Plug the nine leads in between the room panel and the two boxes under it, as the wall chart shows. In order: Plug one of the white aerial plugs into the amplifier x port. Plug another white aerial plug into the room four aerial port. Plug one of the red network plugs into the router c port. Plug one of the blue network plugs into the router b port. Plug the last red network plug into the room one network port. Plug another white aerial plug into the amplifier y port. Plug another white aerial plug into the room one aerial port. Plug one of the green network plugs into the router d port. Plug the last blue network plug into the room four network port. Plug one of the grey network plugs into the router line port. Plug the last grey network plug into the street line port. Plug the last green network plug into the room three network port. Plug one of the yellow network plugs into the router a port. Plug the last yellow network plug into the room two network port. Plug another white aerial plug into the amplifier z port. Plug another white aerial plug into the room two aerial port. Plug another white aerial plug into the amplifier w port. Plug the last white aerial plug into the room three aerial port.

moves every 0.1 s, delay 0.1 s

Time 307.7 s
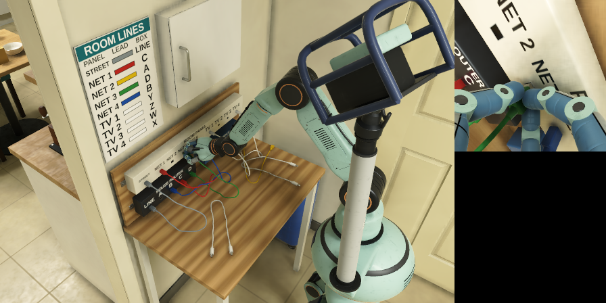C541 R460750540427553543523460588005t500485646i501500643m488508646e550646489

hold
hold
hold
R498501501t500507497i495498497m510494495
R500501499t500502499i498499499m503498499
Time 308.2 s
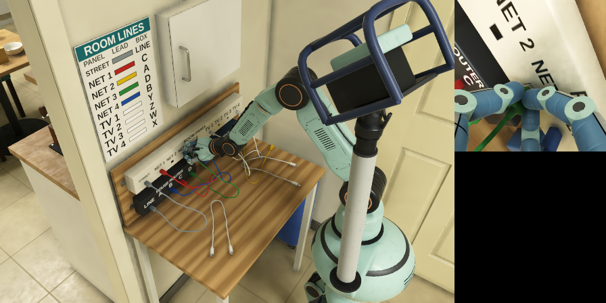C541 R460750540427553544523460588005t500485646i501500643m488507646e550646489

R502502498501501500500t500499500i501501500m499501500
R504503496502503500500t500496500i503501500m497501500
R505504494502505500500t500495500i504502500m496502500
R507504494502505500500
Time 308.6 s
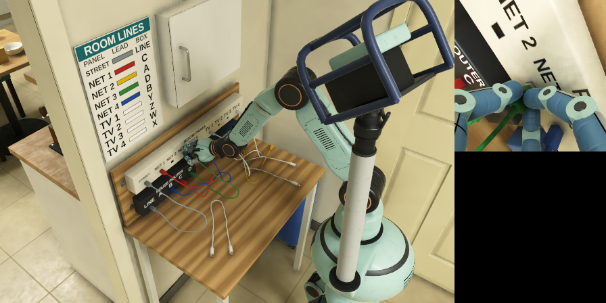C541 R461751539428552547526458587010t500482646i503502644m486509646e549646487

R506503495501504500500t500500499i502501499m497501500
R504502497501503500500t500502500m500500499
hold
Rm501499500
